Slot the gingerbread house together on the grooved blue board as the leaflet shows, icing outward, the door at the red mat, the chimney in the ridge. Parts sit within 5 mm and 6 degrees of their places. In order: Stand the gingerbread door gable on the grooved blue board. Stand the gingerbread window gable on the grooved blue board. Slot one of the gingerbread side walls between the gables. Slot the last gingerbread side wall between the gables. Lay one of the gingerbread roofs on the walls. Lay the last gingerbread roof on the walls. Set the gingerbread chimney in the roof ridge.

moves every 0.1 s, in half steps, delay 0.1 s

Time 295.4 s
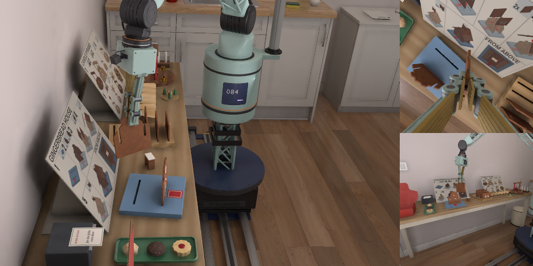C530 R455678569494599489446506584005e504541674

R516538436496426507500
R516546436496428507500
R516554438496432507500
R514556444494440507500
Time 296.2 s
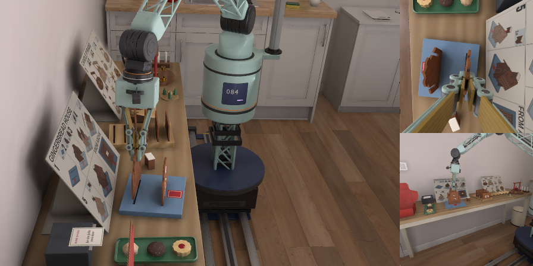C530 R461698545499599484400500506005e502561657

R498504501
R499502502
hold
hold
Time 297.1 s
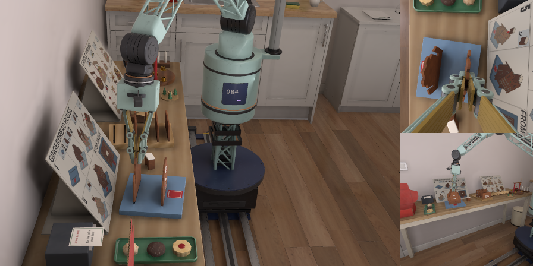C530 R462700545499598482400499504005e502561657

R500508500
R500510500
R500508500
R500510500
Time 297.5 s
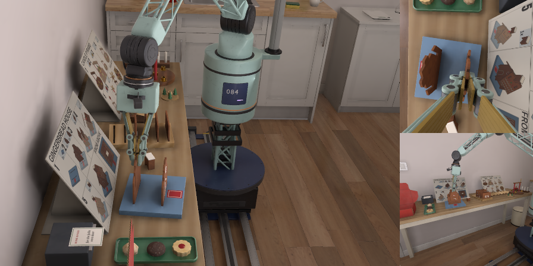C530 R461702546499598482400499503005e502562656

R500510500
R500508500
R500506500
R500504500
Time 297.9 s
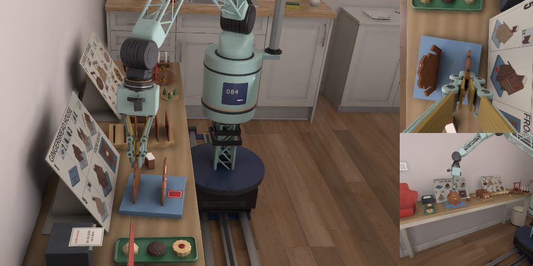C530 R461704545499598482400499503005e502563656

hold
R500502500
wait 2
R500502500500500500515
hold
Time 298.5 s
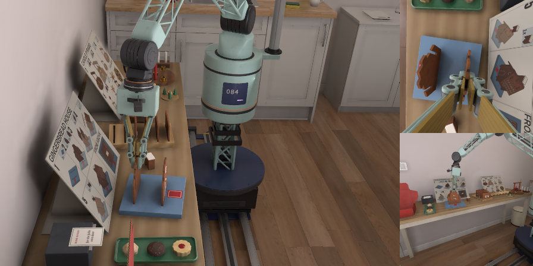C530 R461704545499598482400499503005e502563656

hold
hold
R500500500
hold
hold
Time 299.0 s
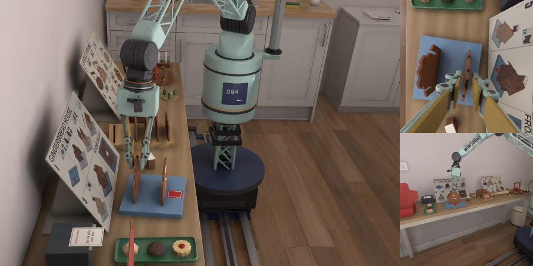C530 R461704545499598482400499503021e502563656

hold
R500494500
R501486502
R501474504
R500464508
R501454517
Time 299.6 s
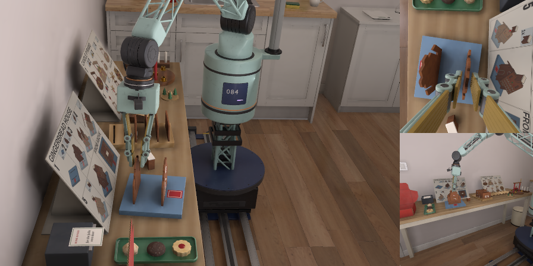C530 R462701546499598482400499503021e502561657

R504450530
R509456555504502499500
R512464581505502495500
R517476601499498489500
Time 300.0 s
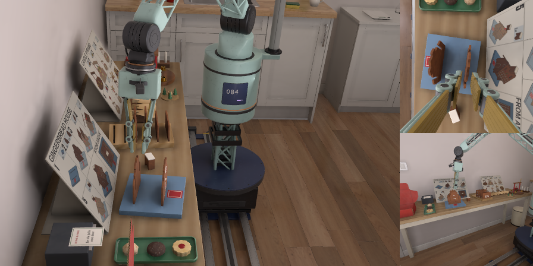C530 R462692553498598482400499504021e504552663

R517484613492492483500
R520490612485490481500
R520496606480490482500
R517502599481492488500
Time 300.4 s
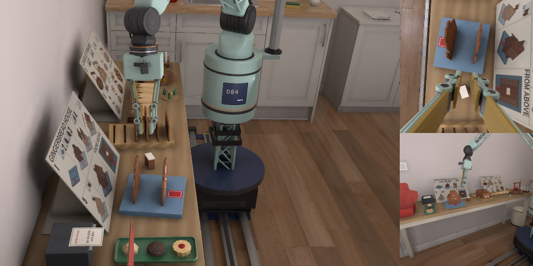C530 R466688576507597475400508500021e503535681

R514504589483492493500
R515506585486494498500
R514508583489496501500
R516510584491496504500
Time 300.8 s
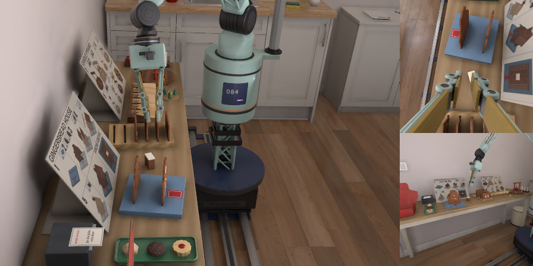C530 R470688594512592462401511493021e501523697

R515514585494494507500
R516516588498494508500
R518520590500494508500
R519526595502496507500
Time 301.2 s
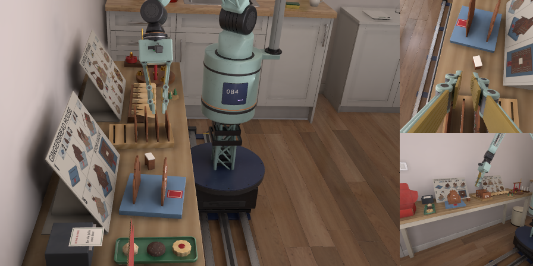C530 R473690612509588454401505490021e502517707

R521532600503496505500
R522540590505496504500
R519546578510496503500
R517546551510496501500
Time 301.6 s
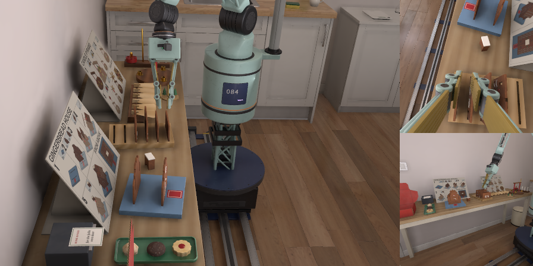C530 R477697635505588453401499487021e502514713

R514542525509496498500
R509532507
R504518499
R502508499
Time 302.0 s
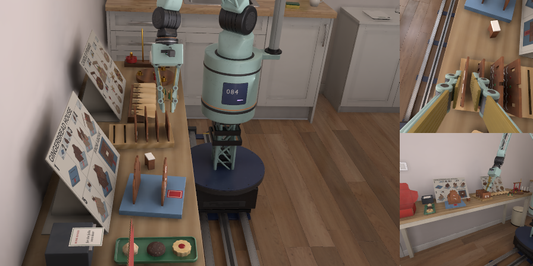C530 R480705642506590457401500485021e498517709

hold
hold
hold
R499506498
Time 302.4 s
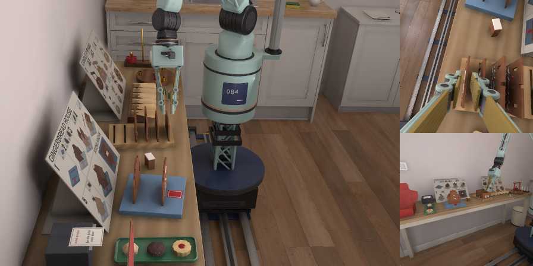C530 R480706642506591458401500485021e498518708

R499516496502498501500
R499526489
R500532485
R502534486
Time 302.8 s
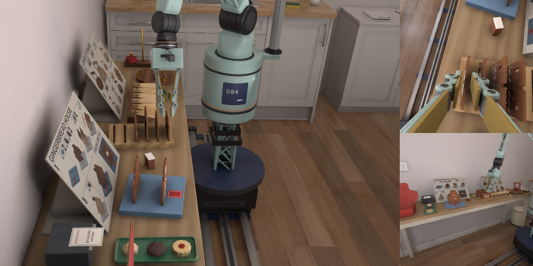C530 R480709641507591459401500484021e497520705

R502530486
R501520490
R500512494
hold
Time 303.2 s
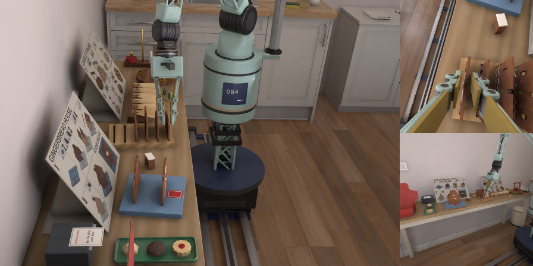C530 R480716638507591459401500484021e494525699

hold
hold
R500500500500500500479
hold
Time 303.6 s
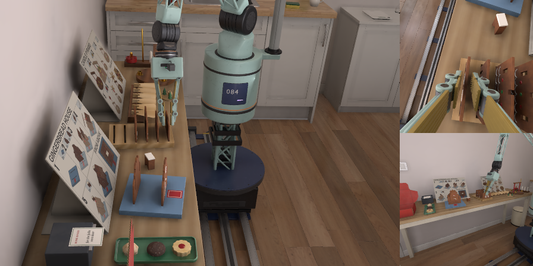C530 R480716638507591459401500484021e494525699

hold
hold
hold
hold
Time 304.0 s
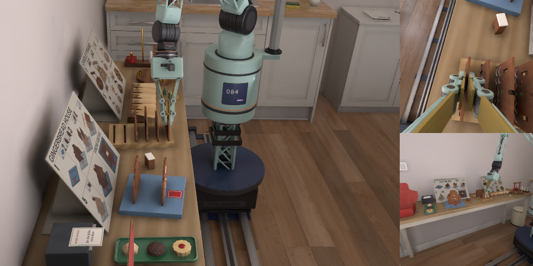C530 R480716638507591459401500484005e494526699

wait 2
R500494500
R500486500
R500474500
R501464498
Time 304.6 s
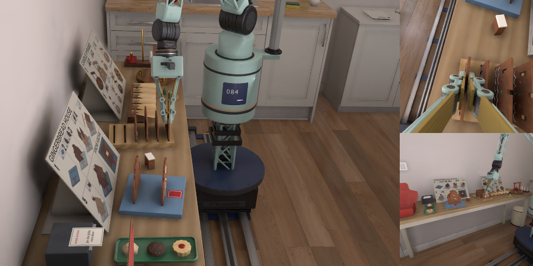C530 R480714638507591459401500484005e494525700

R503448490496504499500
R504438478495508496500
R510430457495512490500
R514428437492516485500
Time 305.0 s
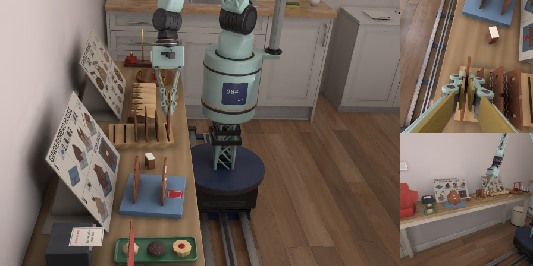C530 R481702634506590456401501489005e500518707

R514434431492520483500
R511440432495520482500
R511448434497520480500
R508452436497520480500
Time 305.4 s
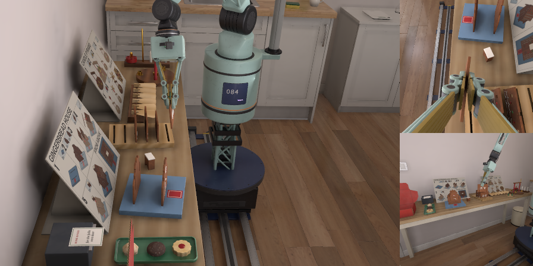C530 R484688620510588453401513503005e508513710

R506456435499520481500
R506460437501520482500
R506464437505520483500
R503466438507522483500
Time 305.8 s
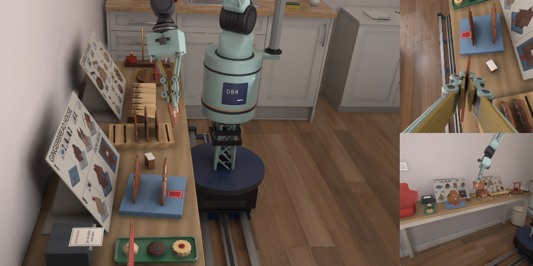C530 R485680607514587453405525517005e510513709

R501470438508522486500
R499474437508522486500
R498474435510524488500
R498476435511524491500
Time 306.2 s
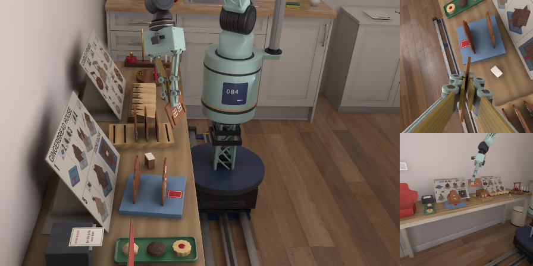C530 R485673592517589458413534537005e511515704

R498480435512524493500
R493484436514526496500
R492486435515528498500
R488490434516530502500
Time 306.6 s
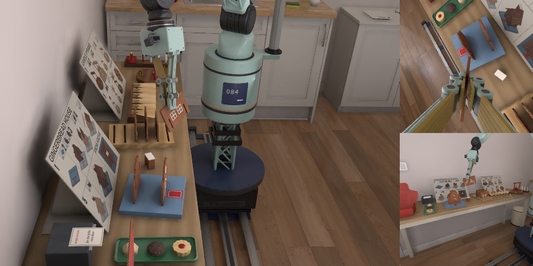C530 R484669578515593467424532556005e512521695

R486492434517532505500
R484496431516534511500
R485498429515536515500
R482502426512540518500
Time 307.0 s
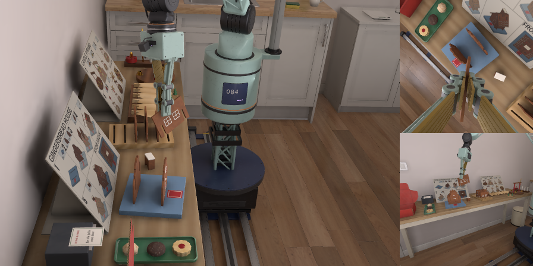C530 R481667566507597477437522574005e514529682

R478508425510542522500
R476516423509546526500
R473524419506548531500
R471534419503548534500
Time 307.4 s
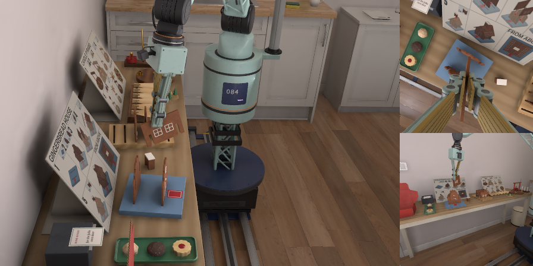C530 R475669548486598490466505594005e518544665

R473548426498544535500
R476556439497538532500
R486550461497528526500
R493540481497516518500
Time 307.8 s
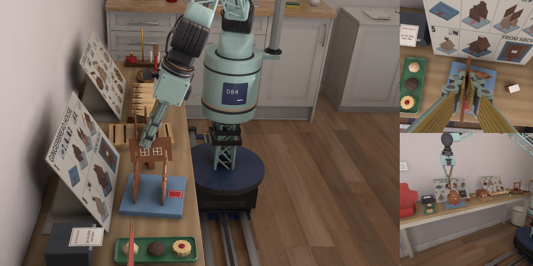C530 R470678533464593500498499600005e524567646

R499524496497506512500
R500516500498502506500
hold
hold
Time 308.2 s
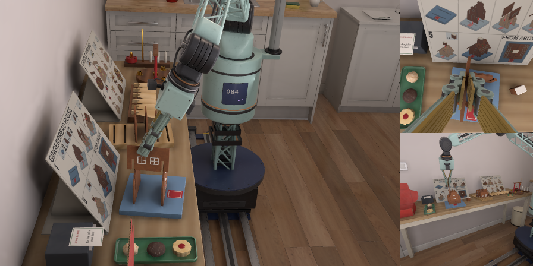C530 R469683532457590502504500600005e527573642

R500498500501500498500
R500500500
hold
hold
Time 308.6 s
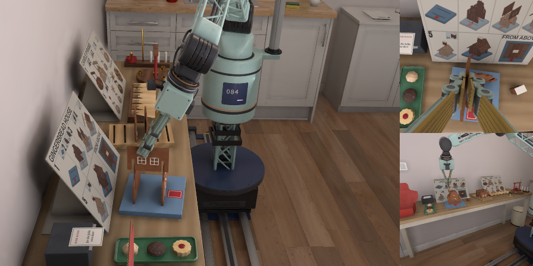C530 R469683532458591502504500600005e526573642

R500508500
R502520499
R502536499
R502546501
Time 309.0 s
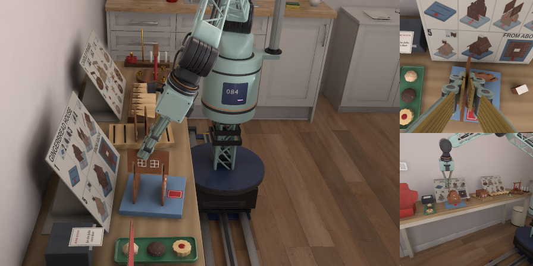C530 R469687532458591502504500600005e526574641

R500550500
R500548500
R500536500
R500520500
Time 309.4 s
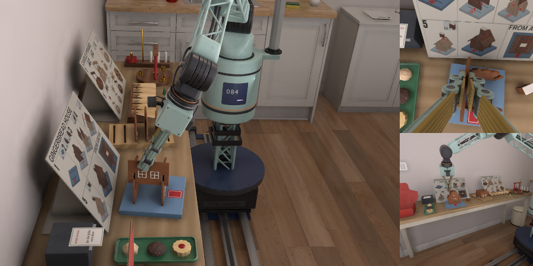C530 R470697532458591502504499600005e526579639

R500506500
hold
hold
R500500500501500498500
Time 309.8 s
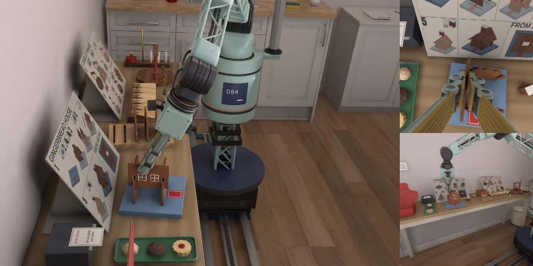C530 R470699532458591502504500600005e526580638

R500502500
R500506500501500498500
R500508500
R500510500
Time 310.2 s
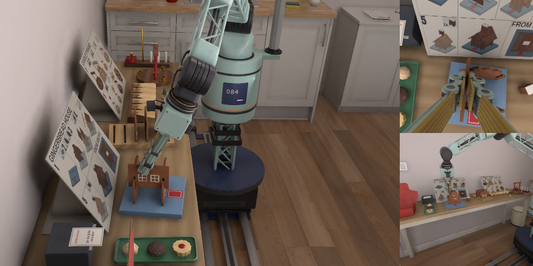C530 R470700532459591502503499600005e526580638

R502510501
R502512501
R500512500
R500510500
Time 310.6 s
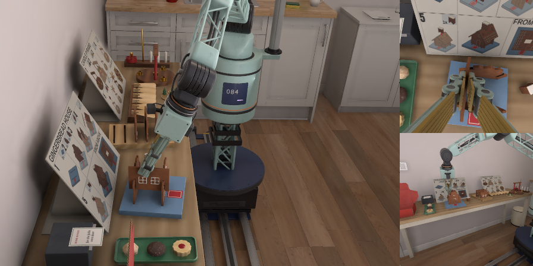C530 R470702532459591502504499600005e526581638

R500510500
R501510498
R501512498
R500510500
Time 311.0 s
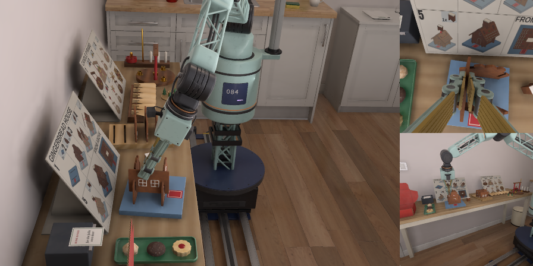C530 R470704532459591502504499600005e525582637

R500510500498500499500
R500508500
R500510500
R500510500
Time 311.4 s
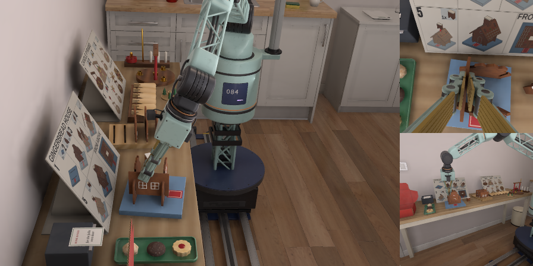C530 R470707532459591502504500600005e525583637

R500512500
R500510500
R500510500
R500510500
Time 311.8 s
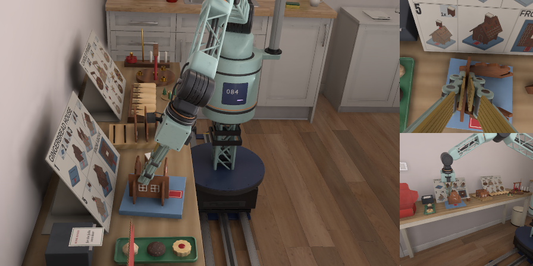C530 R470709532459591502504500600005e525584636

R500510500
R500512500
R500510500
R500510500
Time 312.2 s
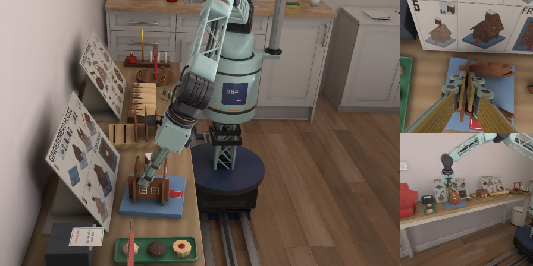C530 R470711532459591502504500600005e525585636

R502510501
R502508501
hold
R500502500
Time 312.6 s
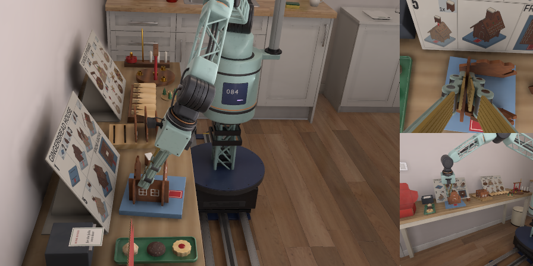C530 R470713532459591502504500600005e525586635

hold
hold
R500502500501500498515
hold
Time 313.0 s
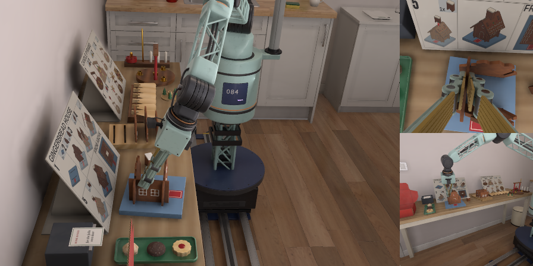C530 R470713532459591502504500600005e525586635

hold
R499502502500500500500
hold
hold
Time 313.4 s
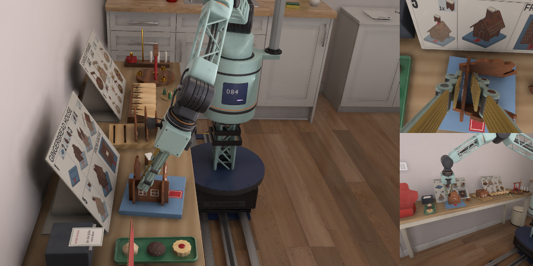C530 R470713532459591502504500600021e525587635

hold
hold
R502494499
R506488500
R511478499
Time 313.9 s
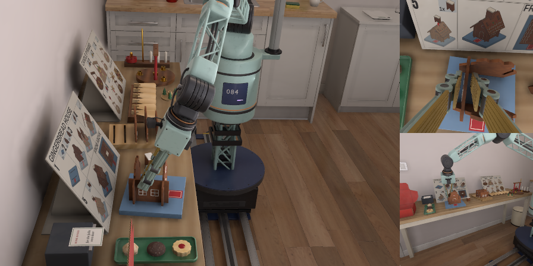C530 R470713532459591502504500600021e525586635

R515468500
R521454500501494502500
R525442501503484505503
R528430510506472508503
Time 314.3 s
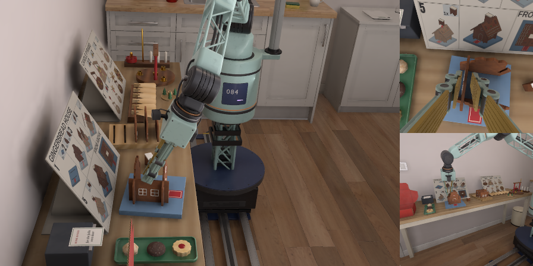C530 R473706532458591501502499600021e527582637

R526422524509462511517
R521416550516450515500
R513424572524440517524
R500446587530438519500
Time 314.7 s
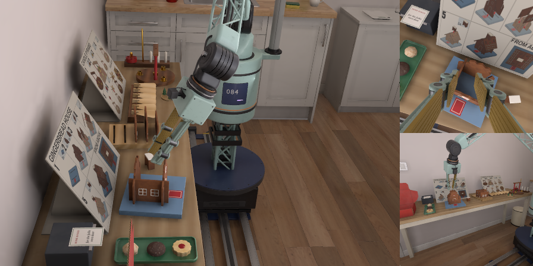C530 R479688539450586493467489594041e534563647

R489470595534440518534
R485490596539440517500
R484496593541442516536
R483506589543442517500
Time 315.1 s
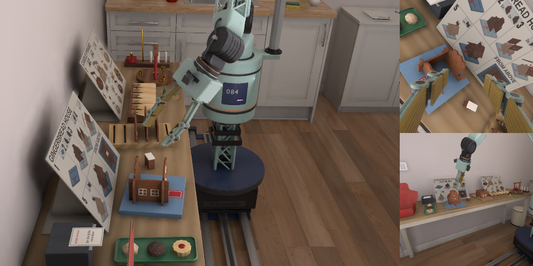C530 R477682557444581487435466567081e538542662

R483512587545442517531
R488514586545444517500
R490518585546444515525
R493520583546446513500
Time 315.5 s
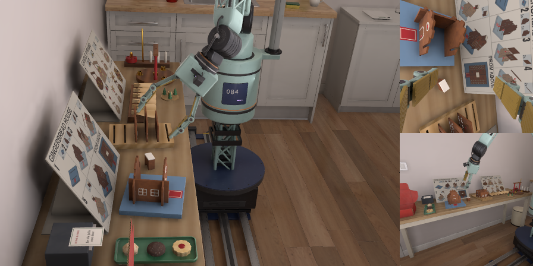C530 R475684579439578484421440511126e538533671

R495522582546446513515
R500524581548446516500
R501528584548446516500
R503530582548448514500
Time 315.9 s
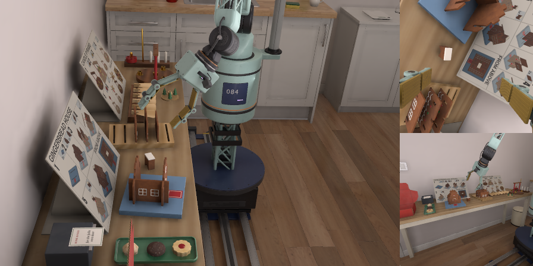C530 R474689597437576482436437456146e538528677

R505530585550448514500
R509534584551448512500
R513538587551448512500
R513542591551450512500
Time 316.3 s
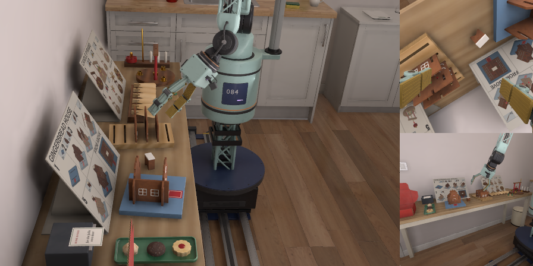C530 R476696615436575483470456415146e538526680

R513548591551452510500
R509550584546460507500
R504550572538468505500
R496544549529480502500
